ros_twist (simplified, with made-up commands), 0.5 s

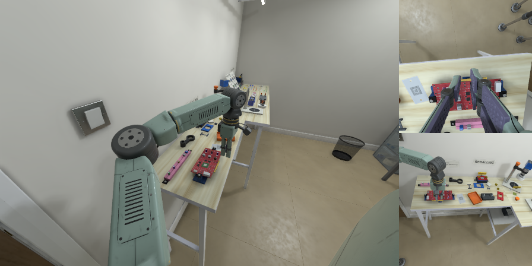R 582 -422 122, -1 0 -100, -48 87 1, 17. Base. Camera 232 -49 521, 72 -46 -52, -54 -84 0

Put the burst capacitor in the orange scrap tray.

twist: {linear: {x: 0.193, y: 0.000, z: -0.058}, angular: {x: 0.01, y: -0.01, z: 0.38}}
gripper: {position: 0.017}
cmd_vel: {linear: {x: 0.000, y: 0.000}, angular: {z: 0.000}}
